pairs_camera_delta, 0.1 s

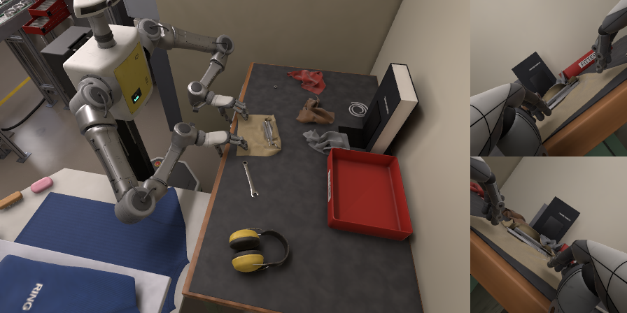R -10 -33 1178, 52 51 68, 85 -35 -39, 104, tips 9 -10 133, 25 110 136, 6 113 135, -11 113 132. L 11 -176 1287, 55 64 53, -78 17 60, 79, tips 11 -4 134, 24 -98 136, 7 -99 135, -12 -99 131. Base. Camera 1820, -1 -62 -78

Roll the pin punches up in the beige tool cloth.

R: position x=+0 y=+2 z=+2 thumb thumb_x=+0 thumb_y=+0 thumb_z=+0 index index_x=+0 index_y=+2 index_z=+0 middle middle_x=+0 middle_y=+0 middle_z=+0 ring ring_x=+0 ring_y=+0 ring_z=+0 | L: position x=+0 y=+2 z=+2 rotation rx=-0.1 ry=+0.1 rz=-0.1 grip=-1 thumb thumb_x=+0 thumb_y=+0 thumb_z=+0 index index_x=+0 index_y=+1 index_z=+0 middle middle_x=+0 middle_y=+0 middle_z=+0 ring ring_x=+0 ring_y=+1 ring_z=+0 | base forward=+0 left=+0 turn_left=+0.0
